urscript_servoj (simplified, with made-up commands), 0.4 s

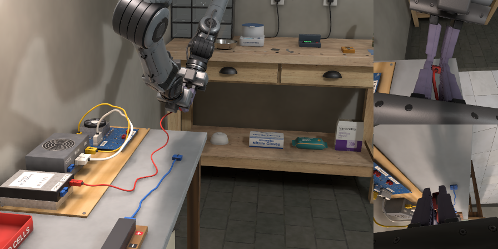R joints 28 53 -101 106 -3 -18 15, 224 -115 105, 16 56 -81, -99 6 -16, 14. L joints 28 28 -99 89 -4 -3 -165, 224 -89 114, 4 -82 -57, -99 6 -15, 17. Torso joints 702. Base. Camera -165 1339 562, 24 -92 -33, -97 -25 0
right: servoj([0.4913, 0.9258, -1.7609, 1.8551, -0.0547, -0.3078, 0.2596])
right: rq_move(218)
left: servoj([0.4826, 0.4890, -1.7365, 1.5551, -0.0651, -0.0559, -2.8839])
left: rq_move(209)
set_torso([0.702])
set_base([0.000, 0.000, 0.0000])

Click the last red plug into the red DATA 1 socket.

right: rq_move(255)
left: servoj([0.4823, 0.4889, -1.7362, 1.5553, -0.0655, -0.0567, -2.8844])
left: rq_move(254)
set_base([0.000, 0.000, -0.0001])
